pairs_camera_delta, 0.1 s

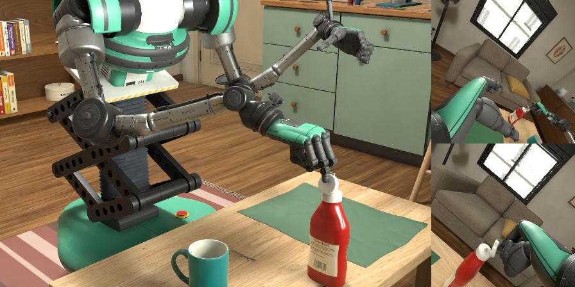R 206 64 1094, 37 93 6, 75 -26 -61, 0, tips 21 44 80, 17 46 124, 6 44 74, -10 40 67, -22 39 60. L 333 -250 1510, -44 50 -75, -89 -12 44, 96, tips 15 12 123, 21 -106 124, 4 -106 125, -13 -107 122, -28 -104 102. Camera 642, 0 -95 -32

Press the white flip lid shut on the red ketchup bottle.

R: position x=+10 y=-3 z=+11 thumb thumb_x=+0 thumb_y=+0 thumb_z=+0 index index_x=+0 index_y=+1 index_z=+0 middle middle_x=+0 middle_y=+0 middle_z=+0 ring ring_x=+0 ring_y=+0 ring_z=+0 little little_x=+0 little_y=+0 little_z=+0
